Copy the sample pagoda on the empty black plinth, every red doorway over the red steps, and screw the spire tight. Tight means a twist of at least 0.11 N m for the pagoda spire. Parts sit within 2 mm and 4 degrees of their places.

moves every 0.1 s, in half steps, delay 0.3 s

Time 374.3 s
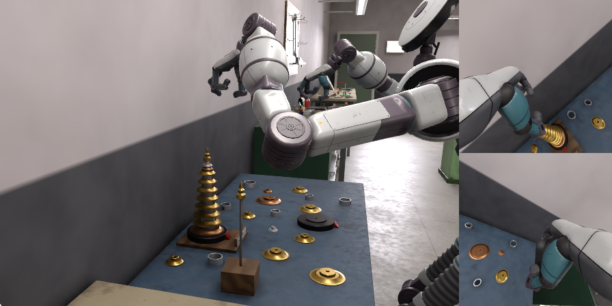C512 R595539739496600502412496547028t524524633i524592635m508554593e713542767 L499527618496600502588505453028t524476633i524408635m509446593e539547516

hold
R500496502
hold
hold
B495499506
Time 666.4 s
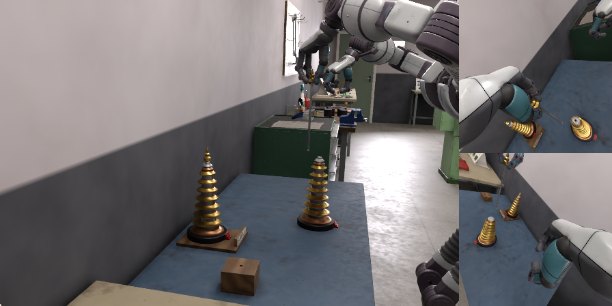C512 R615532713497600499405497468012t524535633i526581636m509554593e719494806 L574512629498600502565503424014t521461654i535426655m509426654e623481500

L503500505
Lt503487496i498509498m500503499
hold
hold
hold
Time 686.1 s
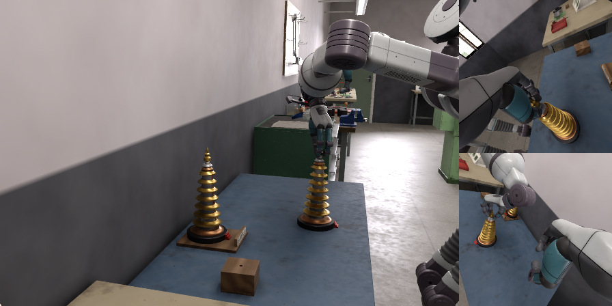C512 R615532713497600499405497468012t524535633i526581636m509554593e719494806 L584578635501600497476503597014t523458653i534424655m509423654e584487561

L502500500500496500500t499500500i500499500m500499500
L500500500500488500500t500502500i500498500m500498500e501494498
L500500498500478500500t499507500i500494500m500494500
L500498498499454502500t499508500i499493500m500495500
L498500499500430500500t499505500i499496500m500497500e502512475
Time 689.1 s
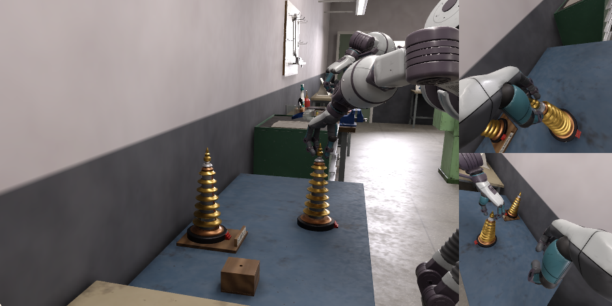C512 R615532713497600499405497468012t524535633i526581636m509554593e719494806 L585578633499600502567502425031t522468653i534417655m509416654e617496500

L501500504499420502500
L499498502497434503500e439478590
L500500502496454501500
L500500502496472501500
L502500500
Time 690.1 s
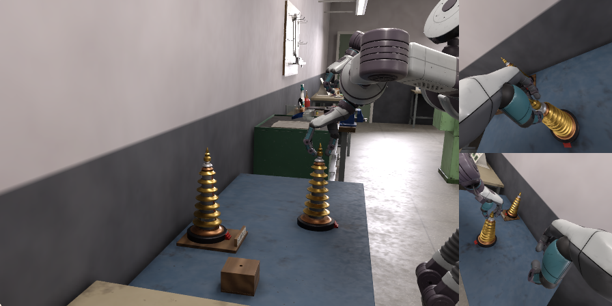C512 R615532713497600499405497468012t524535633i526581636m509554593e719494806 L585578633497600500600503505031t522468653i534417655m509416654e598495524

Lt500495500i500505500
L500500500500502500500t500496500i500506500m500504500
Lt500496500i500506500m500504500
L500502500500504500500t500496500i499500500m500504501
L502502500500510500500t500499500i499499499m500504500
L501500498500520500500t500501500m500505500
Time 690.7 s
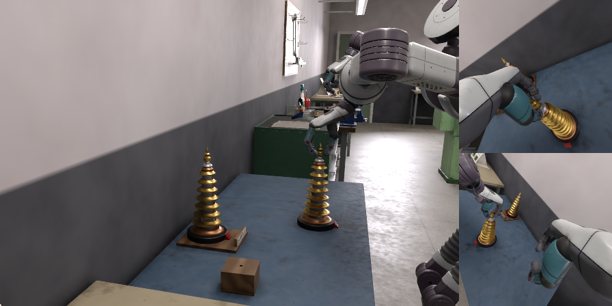C512 R615532713497600499405497468012t524535633i526581636m509554593e719494806 L585578633497600500600503505021t522463653i534422655m509421654e598495524

L501500498500540500500t500496499i500505499m500502499e534502445
L501500498502562500500t501488497i499509499m500504498
L501500498502578500500t501481494i499512497m500507496
L503502495502584500500t502480494m500509496e571518416
L501502496502582500500i498511496
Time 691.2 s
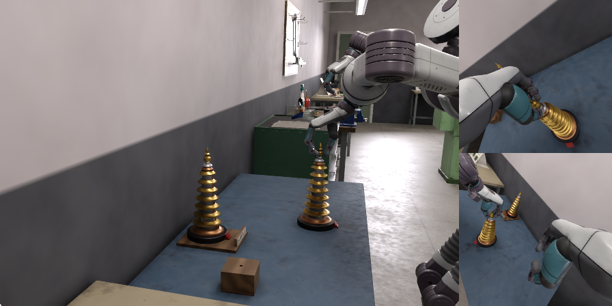C512 R615532713497600499405497468012t524535633i526581636m509554593e719494806 L584578633497600500599503488017t522461653i534422655m509425655e601496518

L501500498503576497500t502483494i497512496
L501500498503568497500
Re500500500 L503502497501562498500e519492483
L504502499501558498500
L504500499501556498500
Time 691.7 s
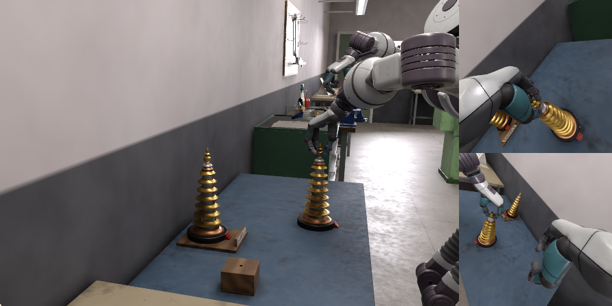C512 R615532713497600499405496468012t524535633i526581636m509554593e719494806 L584578633498600502563503422013t522458653i534423655m509425654e618499499

L502500500501556498500e492514502
L504500499501556498500
L504500499500560498500
L504502499500566498500
L504502499500574498500
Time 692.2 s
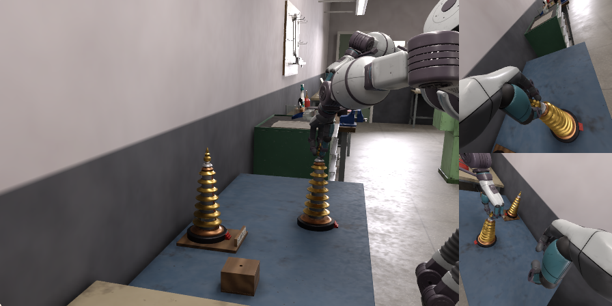C512 R615532713497600499405496468012t524535633i526581636m509554593e719494806 L584578633498600503521503402013t521458653i534424655m509425654e618498499

L504500499499582496500
L502502500499592496500e438516568
L502502501500600498500
L502500501498604499500e429504594
L502500501498606499500e430496606
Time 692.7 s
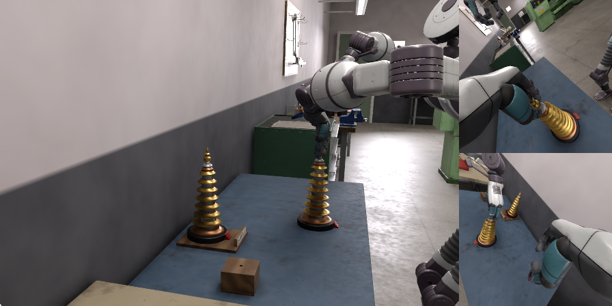C512 R615532713497600499405497468012t524535633i526581636m509554593e719494806 L583578633501600504452504412013t521458652i534424655m509425654e606506510

L502500501496608499500
L502500501496608499500e445488607
L502500501496608501500t504481495m499508497e453476607
L502500501496608501500e463474597
L502500501496608501500e471472589
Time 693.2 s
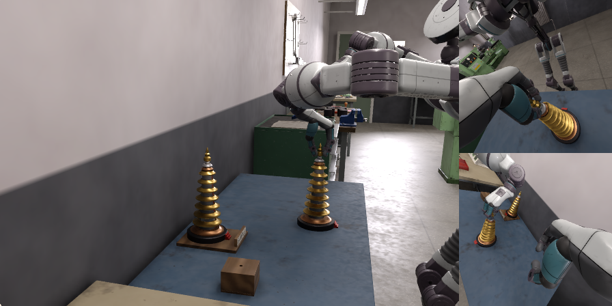C512 R615532713497600499405497468012t524535633i526581636m509554593e719494806 L583578634503600502402504479013t521459653i533425655m509426654e593506529

L503500503498608500500e483440584
L503500503498602500500e492428572
L504500501497590503500e500426562
L502500501497568503500e502448536
L502500500498544500500
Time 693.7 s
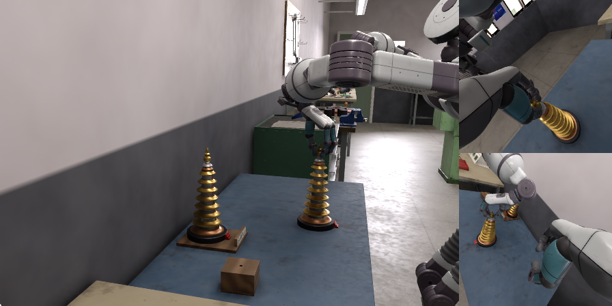C512 R615531713497600499405497468012t524535633i526581636m509554593e719494806 L584578634503600499436503576013t522459653i534424655m508426654e584494556

L500500500500522500500
hold
L500500500499502502500t502483494m500506497
Lt501488496i499510497m501504498
Lt501489496i499509497m501503498
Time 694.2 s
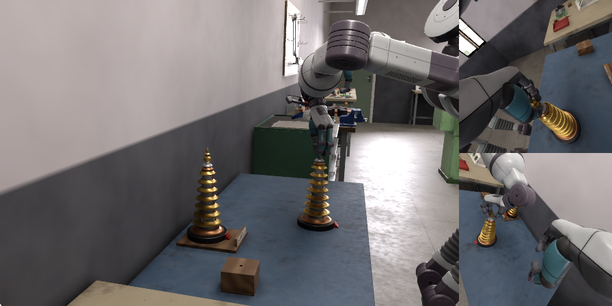C512 R615532713497600499405497468012t524535633i526581636m509554593e719494806 L584578634502600497475503597013t522459653i534424655m508426654e584488561

Lt501495499i499504499m500502499
Lt500500501i499500500m499501500
L500500500500498500500i499499500m499500500
Lt501500500i500499500
Lt500500499i500499500m500499500
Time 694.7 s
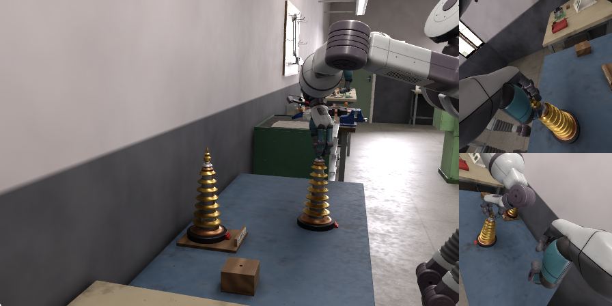C512 R615532713497600499405497468012t524535633i526581636m509554593e720494806 L584578634501600497476504597015t522460653i534423655m508425654e584488561

L500500500500498500500t500502499i500498500m500498500
L500500500500492500500t500506500i500494500m500493500
L500500500500482500500t500507500i500493499m501491500
L498500499500462500500t500505500i500496499m501494500e501504494
L498500499500436500500t500502500i500500499e502506483
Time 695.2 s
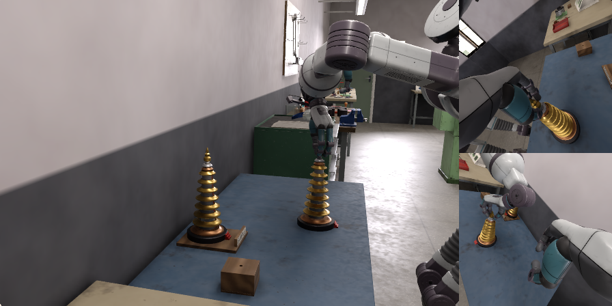C512 R615532713497600499405497468012t524535633i526581636m509554593e720494806 L584578634501600497474504596019t522462653i534421655m508424654e584488561

L497500497500414500500i500501500e505512468
L497500495500400500500e511514448
L497500495502392500500e517512432
L499502494501390498500
L501502494501390498500e532514406
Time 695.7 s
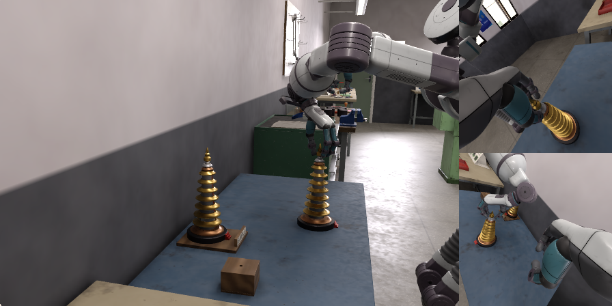C512 R615532713497600499405496468012t524535633i526581636m509554593e719494806 L584578634502600497428503569031t522468653i534416654m509416654e585490557

L499498496502390500500
L501498496502390500500e552506389
L503502495502390500500
L501498496502392501500e566524386
L503500495504394501500
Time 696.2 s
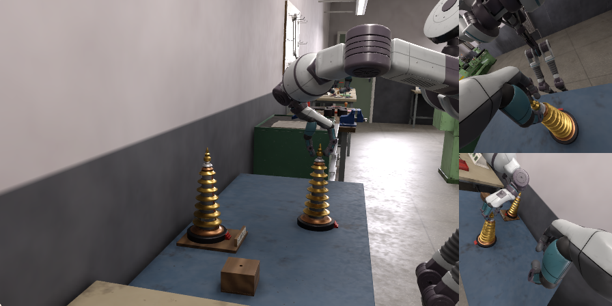C512 R615532713497600499405496468012t524535633i526581636m509554593e720494806 L584579633503600499406503467031t522468653i534416654m509416654e594493531

L503498497504400501500e571498408
Re498502500 L504498499502408501500
L504498501503420503500
L504502501502430501500e542490459
L500494502503440503500
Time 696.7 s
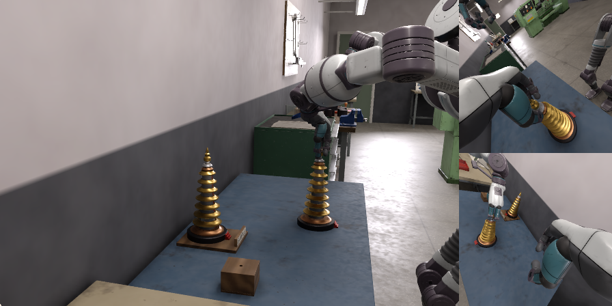C512 R615531713496600499405496468012t524535633i526581636m509554593e720494806 L584578633502600502470502405031t522468653i534416654m509416654e610492508

L501500498502448501500
L504498499500452502500e518484488
L504500501500452502500e512510483
L502500501500452502500e506540482
L502500500500448502500e502552483
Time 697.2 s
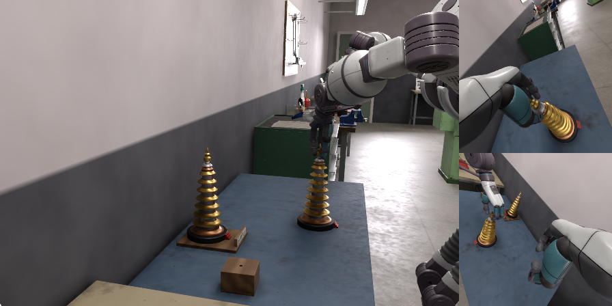C512 R615532713497600499405496468012t524535633i526581636m509554593e719495806 L584578632501600503520503402031t522468653i534416654m509416654e617488502

L500500498499442502500
L500500500499434504500
L501496504499428504500
L503498503499420502500
L501498504499416502500e433484575
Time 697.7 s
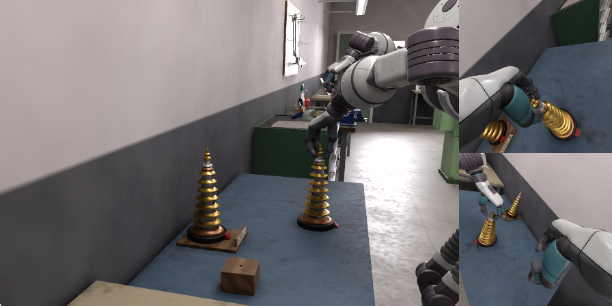C512 R615531713497600499405496468012t524535633i526581636m509554593e719495806 L585578632499600503569503427031t522468653i534416654m509416654e617496500

L499500504499420502500
L499500504497428503500
L502500501497448503500e450482577
L502500501496468501500
L502498500496484501500
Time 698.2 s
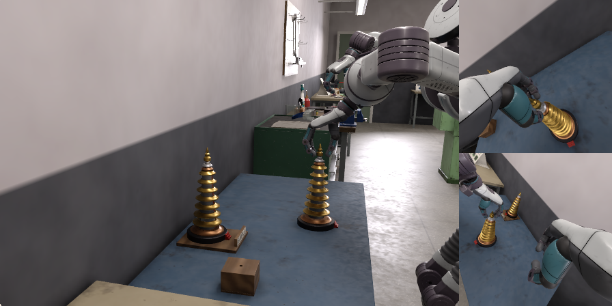C512 R615532713497600499405497468012t524535633i526581636m509554593e719494806 L585578633498600502599503484031t522468653i534416654m509416654e605495513

hold
hold
hold
Lt500497500i500501500m500502500
L500500500500502500500t500495500i500504500m500505500
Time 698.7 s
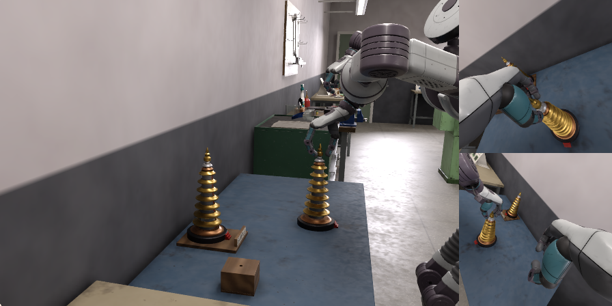C512 R615532713497600499405497468012t524535633i526581636m509554593e719494806 L585578633496600500600503506031t522468653i534416654m509416654e598492524

Lt500495500
L500500500500502500500t499495500i500504500m500505500
Lt499496500i500501500m500505500
L500500500500502500500t500496500i500499500m500505500
L500500500500510500500t500495500m500505500
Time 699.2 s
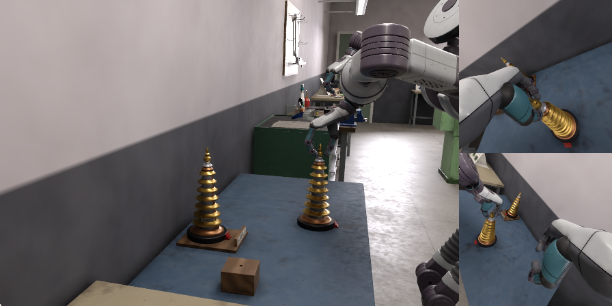C512 R615532713497600499405497468012t524535633i526581636m509554593e719494806 L585578633496600500600504505021t522462653i534420655m509421655e598493524

L500500500500520500500t500498500m500500499
L500500498500542500500t500495498i499503499m500503498
L500502498500562500500t501490497i499506499m500505498e552512422
L500500498502576500500t501485495i499508498m500508497
L500500498501584498500t501484495i499508498e568520414
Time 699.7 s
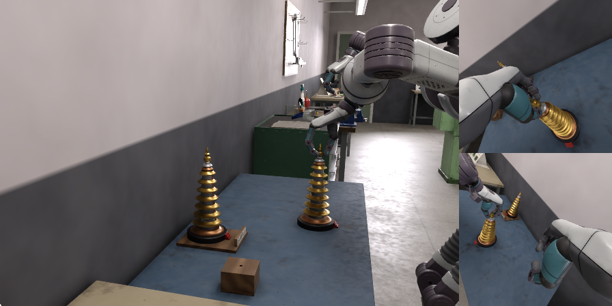C512 R615532713497600499405496468012t524535633i526581636m509554593e719494806 L585578633497600500599503488016t521459654i534419654m509425654e602494518

L501502498503582497500t501482494i499508498m499508496e561514428
L502500500503576497500i499509498m499509496
L502502500503568497500
Re500500500 L502502501503562497500e519492485
L502500501501558498500
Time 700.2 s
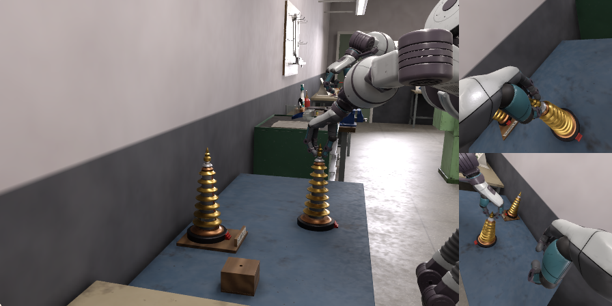C512 R615531713497600499405496468012t524535633i526581636m509554593e719494806 L584578632497600501572503431013t522457653i534421654m508426654e614496503

L502500501501556498500
L502502501501554498500e492526500
L502502501501556498500
L504500499501560498500
L504500501500566498500
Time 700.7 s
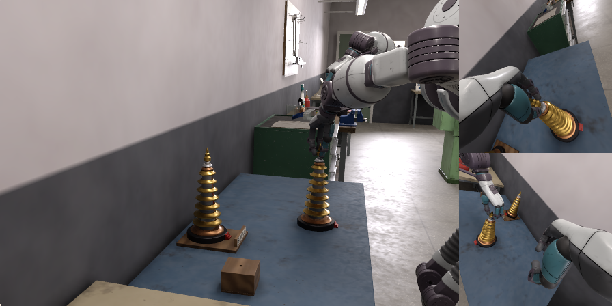C512 R615532713497600499405496468012t524535633i526581636m509554593e720494806 L584578633498600503525503403013t521457653i534422654m508426654e618495499

L505502503499574496500e456520541
Re498504500 L504502501499582496500
L504500501500592498500
L505500503498600499500e430510586
L505500503497604497500
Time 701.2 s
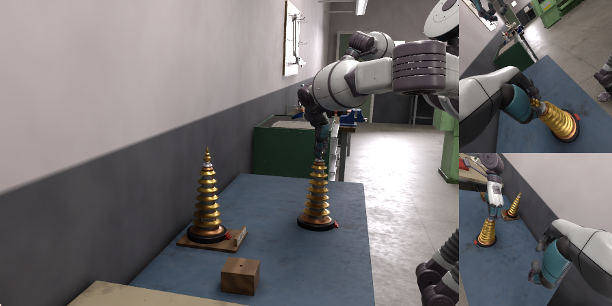C512 R615531713497600499405497468012t524535633i526581636m509554593e719494806 L583578633500600504459504409013t520457653i534422654m508426654e609503507

L505500503497608497500e430498606
L504500501496610499500
L504500501496610501500t504482494e444488612
L504500501496608499500e455470607
L504500501496608501500
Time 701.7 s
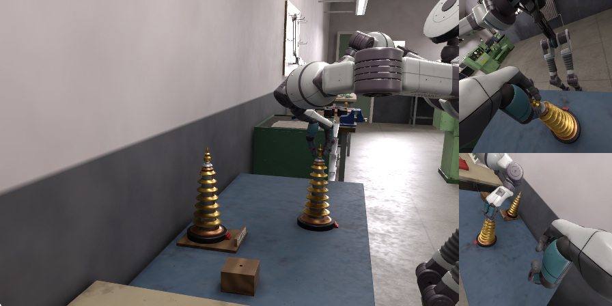C512 R615532713497600499405497468012t524535633i526581636m509554593e719494806 L583578634503600503404504471013t520458653i534423654m508426654e596505525

L504500501496610501500e471478589
L504500499496608501500e482452580
L504500499497600503500i498507497m500507497e492432572
L504498499497588503500e498446552
L501498498497566503500e501460533
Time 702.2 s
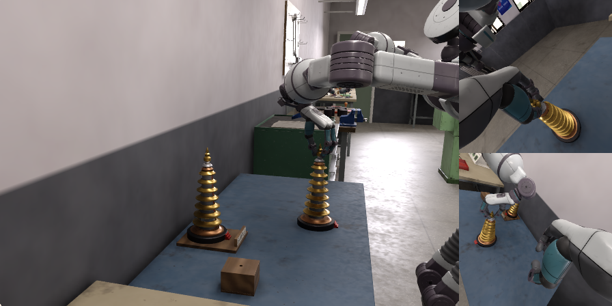C512 R615532713497600499405497468012t524535633i526581636m509554593e719494806 L584578635504600500423503564013t522458653i534423654m508427654e585501549

L500498498497542503500e505454530
L499498496499522502500
hold
Lt500482494i499509497
hold
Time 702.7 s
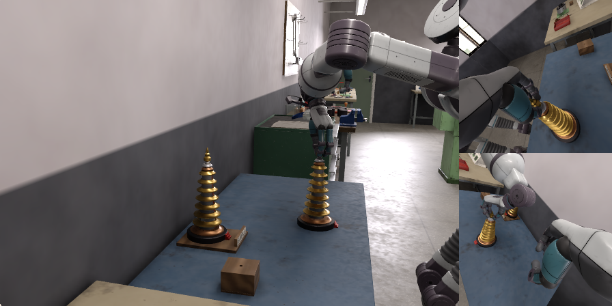C512 R615532713497600499405497468012t524535633i526581636m509554593e719495806 L584579635501600497475503597013t523458653i533421654m508427654e585486561

Lt500485495i499508498m500505498
Lt500494498i499503499m500502499
L498498499498498500500t501500500i500499500m500500499
Lt501500500m500499500
Lt501500500i500499500
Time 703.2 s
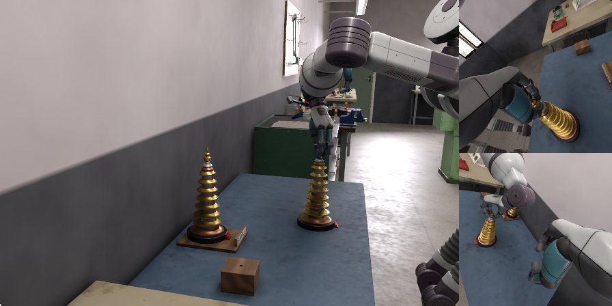C512 R615532713497600499405496468012t524535633i526581636m509554593e719495806 L584579635501600497476503597013t522458653i534422654m508427654e585486561

L498500499499496502500t500500499i500499500m500499500
Lt500502500i500497500m500497500
L498500499500490500500t500506500i500494500m500492500
L498500499500482500500t500508500i500495500m501490500e501496498
L498500499500458500500t499505500i500498500m501494500
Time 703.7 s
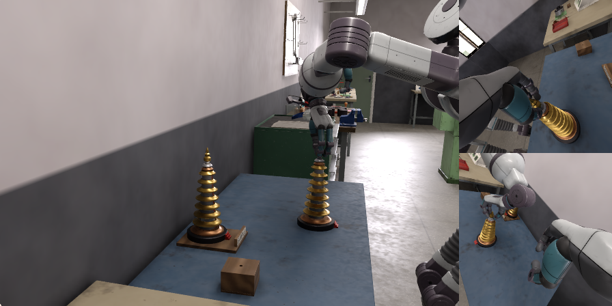C512 R615532713497600499405496468012t524535633i526581636m509554593e719495806 L584578635501600497474504597018t522461653i534420654m508425654e585486562

L498500499500434502500e502508483
L499502496500412500500i500502500
L497500497500398500500e509516451
L497502495500390498500e517514430
L499500494500388498500e524510418
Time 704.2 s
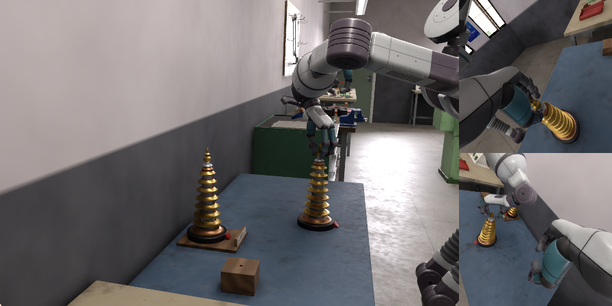C512 R615532713497600499405497468012t524535633i526581636m509554593e719494806 L584578634501600497441503581031t522467653i534415654m509416654e585487560

L501498494502388500500
L501498496502390500500
L501498496502390500500
L503500495502388500500
L503500495502390500500e568510388
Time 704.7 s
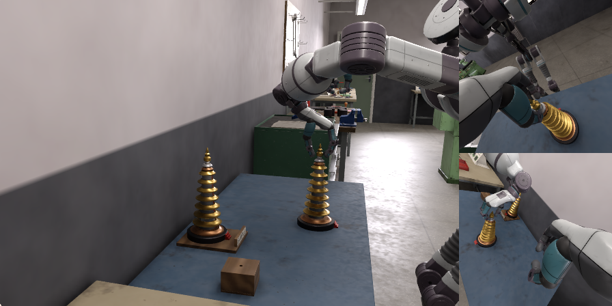C512 R615532713497600499405496468012t524535633i526581636m509554593e719495806 L583579634503600499400503494031t521467653i534416654m509416654e590491542

L503500495502394501500m500501501
L503498497502402501500e569508408
L506498499504410501500
L504498499504422501500e552502443
L502498500502432501500
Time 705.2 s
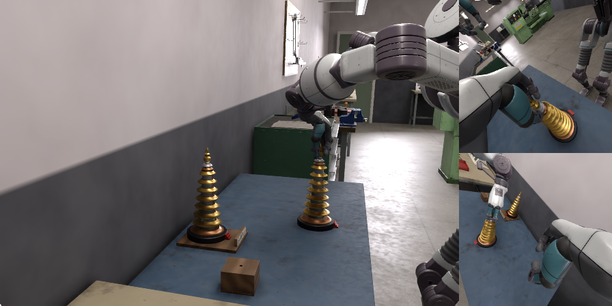C512 R615532713497600499405496468012t524535633i526581636m509554593e719494806 L584579633502600501458502409030t521467653i534416654m509417655e608494510

L502500501500440502500e530500468
L504498501500444502500e524514472
L504500501500446502500e518524473
L502500500501446504500
L500498500501444504500
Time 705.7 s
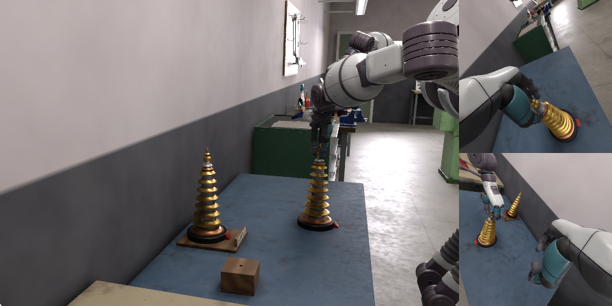C512 R615531713497600499405496468012t524535633i526581636m509554593e719494806 L584578633501600502518502402030t521467653i534416654m509417655e617494501

L500496502500442502500
L502500501500438502500
L503500503500432502500e471502525
L500500502499424502500
L501498504499418504500e439486572
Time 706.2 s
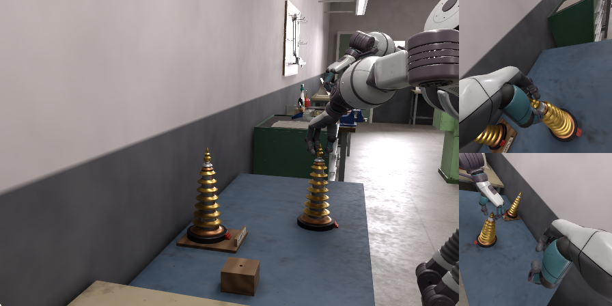C512 R615531713497600499405496468012t524535633i526581636m509554593e719495806 L585578633499600503560502420030t521467653i534416654m509417655e618497499

L501500504499416502500
L501498504499420502500e429480594
L501498504497438503500
L500498502497460503500
L500500500496478501500
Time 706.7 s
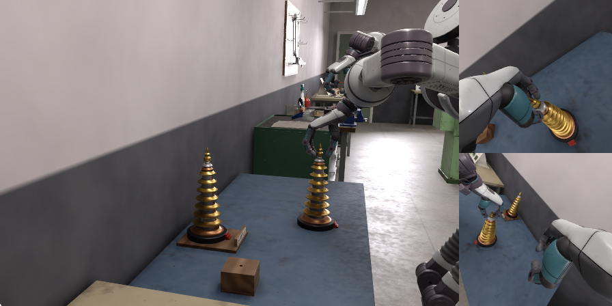C512 R615532713497600499405497468012t524535633i526581636m509554593e719494806 L585579633498600502599502486030t521467653i534416654m509417655e603495516

hold
L502500500
hold
Li500499501m500501500
Lt500497501i500502501m500505500
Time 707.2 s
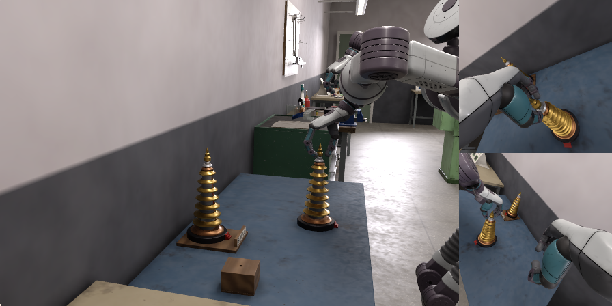C512 R615532713497600499405497468012t524535633i526581636m509554593e719494806 L585578633497600500600503505030t521467653i534416654m509417655e598494524

Lt500496500i500504500m500506499
Lt500495500i500506500m500506500
L500500500500502500500t500495500i500506500m500505500
Lt500496500i500501500m500505500
L500500500500502500500t500496500m500500499
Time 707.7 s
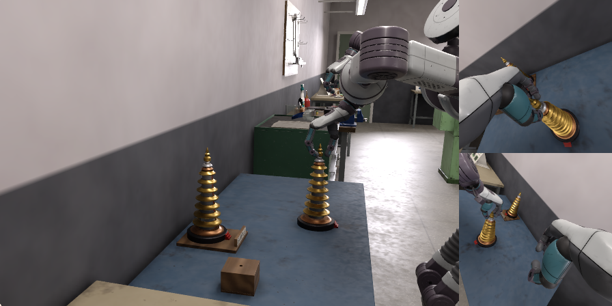C512 R615532713497600499405497468012t524535633i526581636m509554593e719494806 L585578633497600500600503505024t521465653i534419655m509422654e598494524

L500500500500508500500t500495500
L500500500500516500500t500498499i499503499m500502499
L500500498500534500500t501492497i499507498m500507498e529504456
L500500498502556500500t501487495i499510497m499510497
L501500498502574500500t501485496e565514409
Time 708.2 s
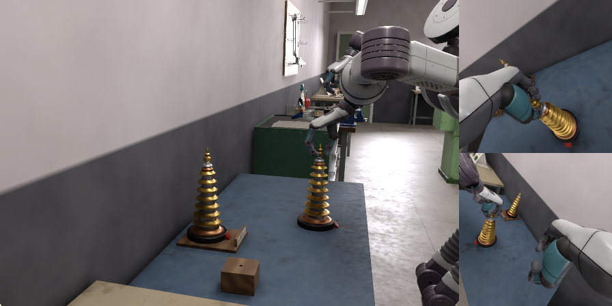C512 R615532713497600499405497468012t524535633i526581636m509554593e719494806 L585578633497600500600503500017t522459654i534420655m509424654e598494523

L501500498502582500500t501483495
L502500500502582500500t501482494i498509498m500508497e562514424
L500500500503578497500i498510497
L502502500503572497500m500509496
Re500500500 L502502500503566497500e524492480
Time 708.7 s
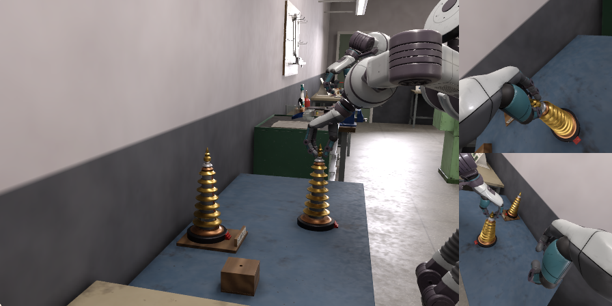C512 R615531713497600499405496468012t524535633i526581636m509554593e719495806 L584579633497600501580503439013t522458653i534422654m508427654e613497504

L502502500501560498500
L502500501501554498500
L502500501501552498500e494520499
L504500499501554498500
L504502499501558498500
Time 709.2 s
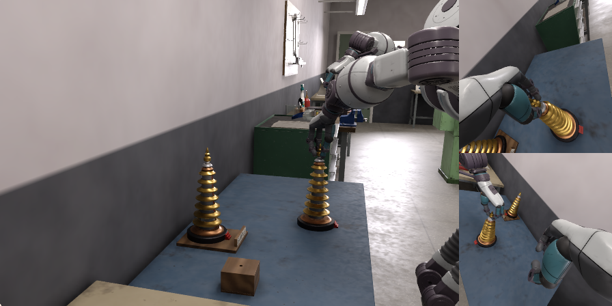C512 R615532713497600499405496468012t524535633i526581636m509554593e719494806 L584578633498600502537503407013t522458652i534423654m508427654e618496499

L504500501500562498500
L504500501500570498500
L502500501499580496500e451520546
L502502501499588496500
L504502501498596499500e434512577
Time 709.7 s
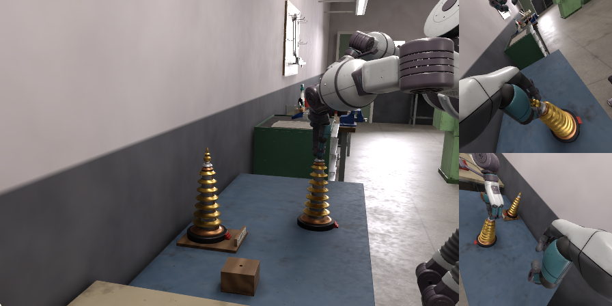C512 R615532713497600499405497468012t524535633i526581636m509554593e719494806 L583578633499600504479504402013t521458652i534423654m508427654e613502503

L504500501498604499500e429508592
L502500501497608497500e429502603
L502500501497608497500e435498608
L504500501496608499500e441494610
L504500501496610501500e451478608
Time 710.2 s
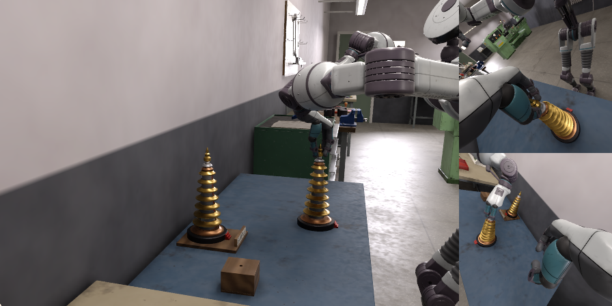C512 R615532713497600499405497468012t524535633i526581636m509554593e719494806 L583579634502600503411504455013t521458652i534423654m508427654e597506523

L502500501496610501500e460472602
L502500500496610501500e468476594
L502500501496608501500e478460583
L502500501496604501500e489432576
L502500500497594503500e495444559
